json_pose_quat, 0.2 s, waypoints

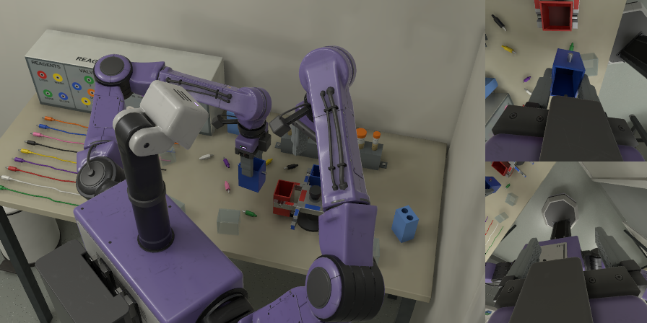R 333 -131 560, 0 0 -100, 0 -100 0, 94. L 454 215 191, -1 1 -100, -90 -43 0, 45. Base. Camera -264 -684 1414, 42 55 -72, 78 -63 -2
{"right": {"position": [0.333, -0.131, 0.560], "rotation": [0.000, 1.000, 0.000, 0.000], "gripper": 0.094}, "left": {"position": [0.454, 0.215, 0.191], "rotation": [0.001, -0.845, 0.534, 0.004], "gripper": 0.045}, "base": [0.000, 0.000, 0.000]}

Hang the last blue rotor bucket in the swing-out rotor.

{"left": {"position": [0.473, 0.138, 0.204], "rotation": [-0.001, -0.866, 0.501, -0.002], "gripper": 0.036}, "base": [0.000, 0.000, 0.001]}
